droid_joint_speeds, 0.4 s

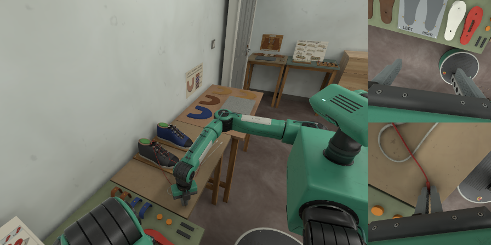R joints 89 3 -99 85 90 -80 132, 546 111 13, 0 1 -100, -76 -64 -1, 5. L joints 165 70 -139 95 113 -112 19, 456 533 367, 0 0 -100, 0 -100 0, 110. Torso joints 534. Base. Camera 314 599 817, 35 -76 -54, -91 -41 -2

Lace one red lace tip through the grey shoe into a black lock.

[0.00, -0.01, 0.00, -0.01, 0.00, 0.00, 0.00, 0.86, 0.00, 0.00, 0.00, 0.00, 0.00, 0.00, 0.00, 0.00, 0.000, 0.000, 0.000, 0.000]
